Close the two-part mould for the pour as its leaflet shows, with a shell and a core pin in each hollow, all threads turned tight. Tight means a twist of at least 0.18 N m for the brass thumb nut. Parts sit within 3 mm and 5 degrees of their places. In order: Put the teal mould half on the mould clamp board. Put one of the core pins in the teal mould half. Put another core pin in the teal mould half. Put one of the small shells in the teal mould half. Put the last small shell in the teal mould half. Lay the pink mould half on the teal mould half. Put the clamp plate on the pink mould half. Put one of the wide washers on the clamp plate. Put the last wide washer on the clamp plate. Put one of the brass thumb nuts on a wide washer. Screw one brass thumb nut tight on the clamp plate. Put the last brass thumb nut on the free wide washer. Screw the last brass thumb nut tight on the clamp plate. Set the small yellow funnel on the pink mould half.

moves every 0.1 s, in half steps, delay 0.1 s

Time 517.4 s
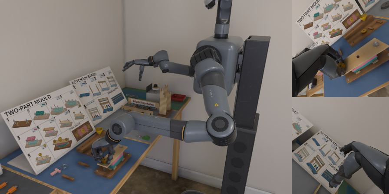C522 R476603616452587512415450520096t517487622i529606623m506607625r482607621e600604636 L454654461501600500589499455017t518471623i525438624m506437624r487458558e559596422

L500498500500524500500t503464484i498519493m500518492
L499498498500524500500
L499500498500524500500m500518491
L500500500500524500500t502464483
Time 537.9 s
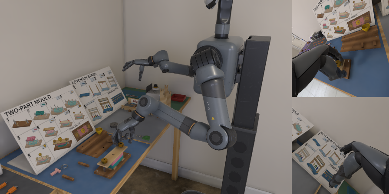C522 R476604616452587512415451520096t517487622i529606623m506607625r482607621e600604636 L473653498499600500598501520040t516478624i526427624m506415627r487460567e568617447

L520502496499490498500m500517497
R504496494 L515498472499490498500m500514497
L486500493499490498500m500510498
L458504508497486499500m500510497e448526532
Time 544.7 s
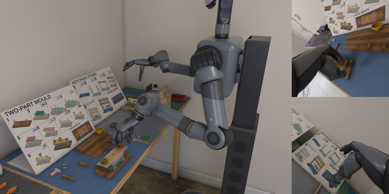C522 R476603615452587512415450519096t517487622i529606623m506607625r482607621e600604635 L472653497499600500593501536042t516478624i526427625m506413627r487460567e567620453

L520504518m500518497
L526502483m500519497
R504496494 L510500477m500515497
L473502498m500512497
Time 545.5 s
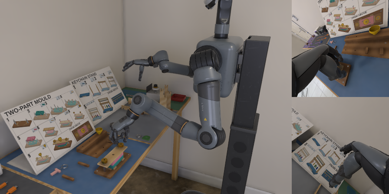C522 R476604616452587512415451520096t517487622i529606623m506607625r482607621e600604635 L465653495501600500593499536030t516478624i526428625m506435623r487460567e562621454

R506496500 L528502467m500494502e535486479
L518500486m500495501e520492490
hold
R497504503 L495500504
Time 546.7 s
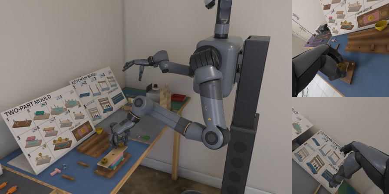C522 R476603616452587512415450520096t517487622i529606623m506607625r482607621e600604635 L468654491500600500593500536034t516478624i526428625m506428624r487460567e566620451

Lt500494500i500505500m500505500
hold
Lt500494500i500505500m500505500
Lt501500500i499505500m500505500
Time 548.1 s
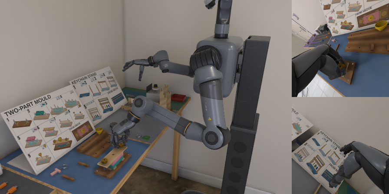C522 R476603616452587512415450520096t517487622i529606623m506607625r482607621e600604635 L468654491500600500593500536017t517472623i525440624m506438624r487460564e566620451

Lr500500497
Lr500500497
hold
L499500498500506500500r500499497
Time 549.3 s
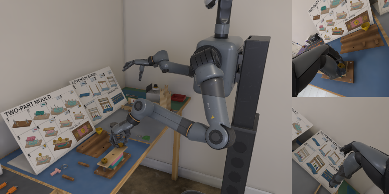C522 R476603616452587512415450520096t517487622i529606623m506607625r482607621e600604635 L468654492501600500600499506016t518471623i525440624m506439624r486458556e567615443

L500498500500526500500
L499500498500524500500
L499500498500524500500
L500500500500524500500e491474467
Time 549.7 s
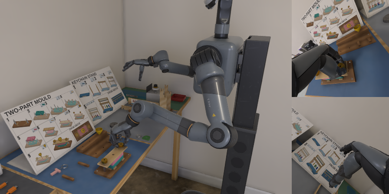C522 R476603616452587512415450520096t517487622i529606623m506607625r482607621e600604635 L468654491501600500599499485015t520471623i525440625m506439624r486457556e566610436

R500500500 L500500500500524500500
L500500500500520500500t500464483i498520491
L500500500500514500500
L500500500500510500500
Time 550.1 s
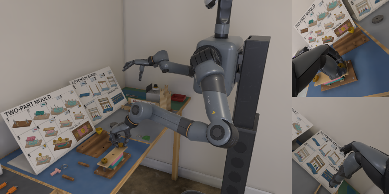C522 R476603616452587512415450520096t517487622i529606623m506607625r482607621e600604635 L468654491500600500596500471015t520471623i525440624m506439624r486457556e564605431

L500500500500510500500
L499500498500510500500
L499500498500508500500
L500500500500508500500
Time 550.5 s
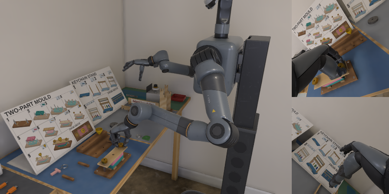C522 R476603616452587512415450520096t517487622i529606623m506607625r482607621e600604635 L468654491500600500594500465015t520471623i525440624m506439624r486457556e563603429

L499500498500510500500
L499498498500510500500
L500498500500510500500t499464484
L499500498500508500500
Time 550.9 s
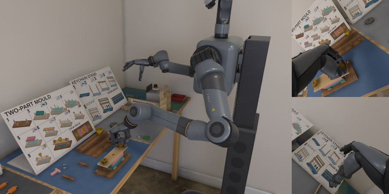C522 R476603616452587512415450520096t517487622i529606623m506607625r482607621e600604635 L468654492500600500591500459015t519471623i525440624m506439624r486457556e562601427

L499500498500508500500
L499498498500512500500
L499500498500520500500
L499500498500524500500
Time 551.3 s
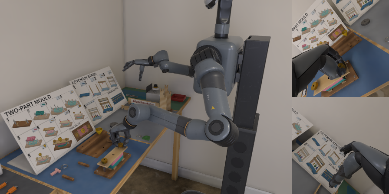C522 R476603616452587512415450520096t517487622i529606623m506607625r482607621e600604635 L468654492500600500587500451015t518471623i525440624m506439624r486457556e560598424

L499498498500524500500
L499500498500522500500
L499500498500516500500t499464484
L499498498500510500500
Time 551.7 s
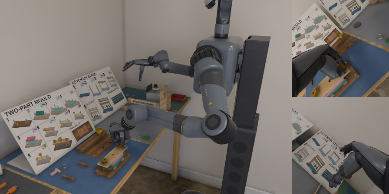C522 R476603616452587512415450520096t517487622i529606623m506607625r482607621e600604635 L469654491500600500579500438015t518471623i525440624m506439624r486457556e556592420

L499500498500508500500
L499500498500508500500
L499498498500510500500
L499500498500510500500
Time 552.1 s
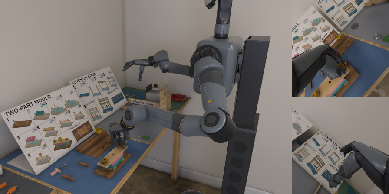C522 R476603616452587512415450520096t517487622i529606623m506607625r482607621e600604635 L469654491501600501575500434015t518471623i525440624m506439624r486457556e554590419

L499500498500510500500
L499498498500508500500
L497500499500508500500
L499500498500510500500
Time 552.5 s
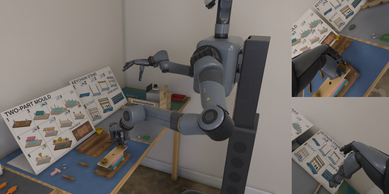C522 R476603616452587512415450520096t517487622i529606623m506607625r482607621e600604635 L469654491501600501571500430015t518471623i525440624m506439624r486457556e552588417

L499498498498510501500
L497500499500508500500
L497500497500510500500
L500500500500500500500
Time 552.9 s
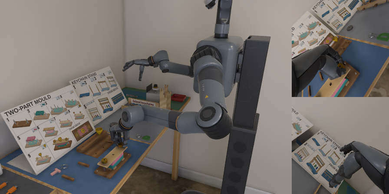C522 R477603616452587512415450520096t517487622i529606623m506607625r482607621e600604635 L469654491501600501566500425015t518471623i525440624m506439624r486457556e550585416

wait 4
Lt499469487i499516493m500516492
Lt499486496i500507498m500507497
Lt500501500i500499500m500500501
Lt500501500i500499500m500499500
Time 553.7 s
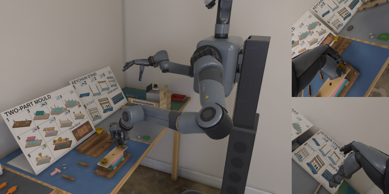C522 R476603616452587512415450520096t517487622i529606623m506607625r482607621e600604635 L469654492500600501568500427017t517472623i525440624m506438624r486457556e551586417

Lt500501500i500498500m500498500
Lt499501500i500498500m500498500
Lt499503500i500495500m500496500
Lt499507500i501491500m500492500r500502504
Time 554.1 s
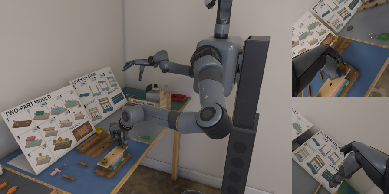C522 R476603616452587512415450520096t517487622i529606623m506607625r482607621e600604635 L469654492500600501568500426022t518474623i525437625m506436625r486457556e551586417

Lt499507500r500501505
Lt499506500r500501505
Lt500501500i500498500r500501505
Lt500498500m500498500r500501505
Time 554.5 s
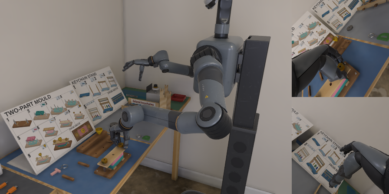C522 R476603616452587512415450520096t517487622i529606623m506607625r482607621e600604635 L469654491501600501568500426036t517481623i526429625m506429625r487458562e551586417

Lr500501504
Lt500498500
hold
Lm500501500
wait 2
L499500498
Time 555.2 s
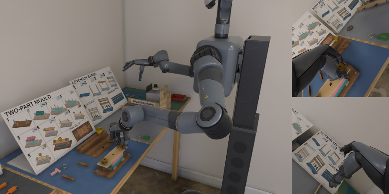C522 R476603616452587512415450520096t517487622i529606623m506607625r482607621e600604635 L469654491501600501568500426034t517479623i526428625m506428625r487460566e551586417

L498498494
hold
hold
L500500500
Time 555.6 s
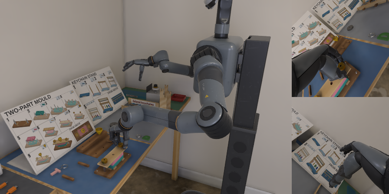C522 R476603616452587512415450520096t517487622i529606623m506607625r482607621e600604635 L468654491501600501568500426034t517479623i526428625m506428625r487460566e551585416

hold
Lt500499500i500501500m500502500
Lt500495500i500505500m500505500
Lm500505500
Lt500496500i500505500m500505500
Lt500496500i500505500m500505500
Lt500499500i500505500m500505500
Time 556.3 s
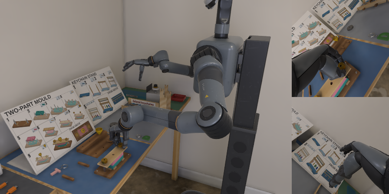C522 R476603616452587512415450520096t517487622i529606623m506607625r482607621e600604635 L468654491501600501568500426025t517475623i525433625m506433625r487460566e551585416

Lt500501500i500505500m500505500
Lt500497499i500502499m500502499
L500500500497500499500t502481495i499508497m500508496r500500499
Lt504467488i499515495m500514493r500500497
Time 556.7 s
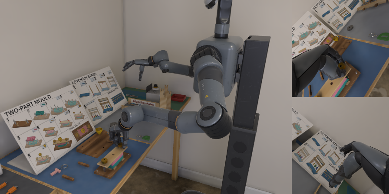C522 R476604616452587512415450520096t517487622i529606623m506607625r482607621e600604635 L468654491501600500568500426021t517474623i525437625m506437625r487460566e550585416

L500500500500500500500t505461483i498519493m500517491
L500498500r500500497
Li498519492m500518491r500500497
hold
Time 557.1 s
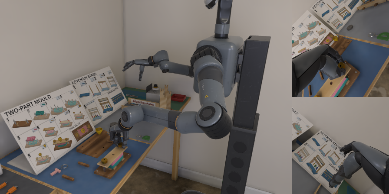C522 R476603616452587512415450520096t517487622i529606623m506607625r482607621e600604635 L469654491501600500568499426017t517471623i525438624m506438624r487459563e550585416

Lt504463483r500500497
hold
L500498500500508500500r500499497
L500498500500518500500
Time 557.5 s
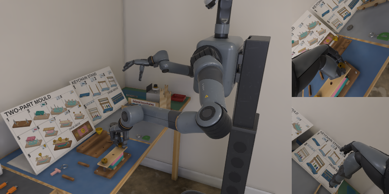C522 R476603616452587512415450520096t517487622i529606623m506607625r482607621e600604635 L469654491501600500566499425017t517471623i525438624m506438624r487459559e550584416

L497500499500524500500
L500500500500526500500r500499498
L500498500500524500500
L501498502500524500500
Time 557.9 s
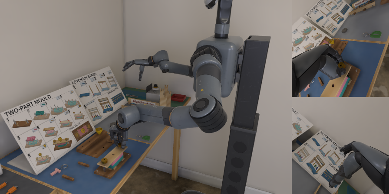C522 R476603616452587512415450520096t517487622i529606623m506607625r482607621e600604635 L468654490501600500552500414015t515470623i525437624m506440624r487458557e543577414

L503498501500524500500t506465485m500515493r500499500
L503498501500524500500t506466485m500514493
L503498503500526500500t506464484i498522492
L503498503500526500500
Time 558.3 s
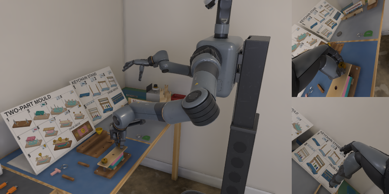C522 R476604616452587512415450520096t517487622i529606623m506607625r482607621e600604635 L468654490500600500535500406015t517470623i525436625m506442623r486457557e537571414

L505498502499526498500t504464483
L505500502499524498500
L505500502500520500500
L505500502500514500500
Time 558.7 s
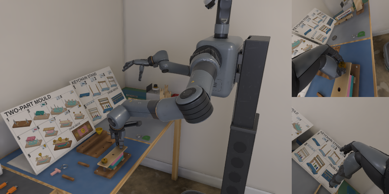C522 R476604616452587512415450520096t517487622i529606623m506607625r482607621e600604635 L468654490500600500519500402015t519470623i525435625m506443623r486457557e533571415

L505500502499510498500i498524490m500511494
L503498501500496500500
hold
hold
